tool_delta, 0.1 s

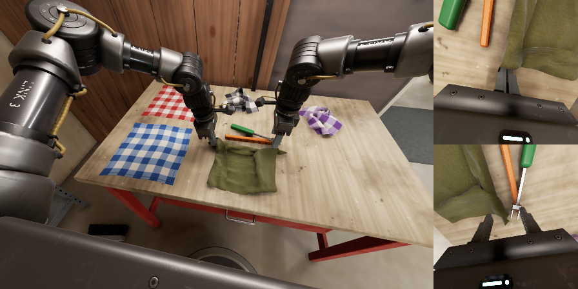R 213 449 402, 0 100 0, 20 0 98, 58. L -12 488 417, 21 98 -4, -17 0 -98, 2. Base. Camera 1339, 0 77 64, 100 0 0

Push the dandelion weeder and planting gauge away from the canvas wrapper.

R541514499500500503508 L494504499500511500498 B500500500
